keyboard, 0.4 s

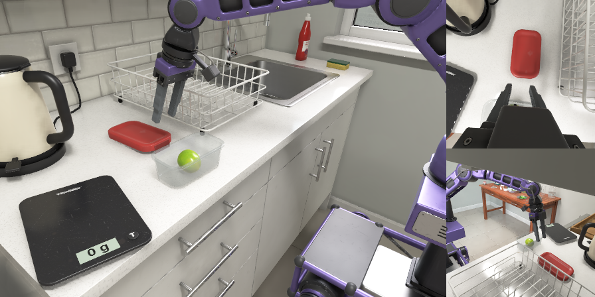R -118 294 661, -25 95 19, 59 0 80, 38. Camera 405, 2 50 87, 100 -5 0

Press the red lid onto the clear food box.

> a40 f13 w43 i7 q1 j9
